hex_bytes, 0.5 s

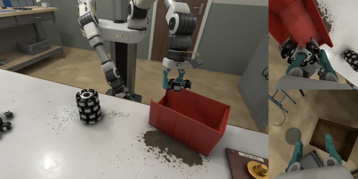R -7 535 619, 49 82 -30, -63 10 -77, 60. L 143 263 418, -3 98 -22, -99 -6 -15, 29. Camera 1183, 2 57 82, 100 -4 0

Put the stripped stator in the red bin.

80080080080080080029D8007D29EE7DD7CD619FC5
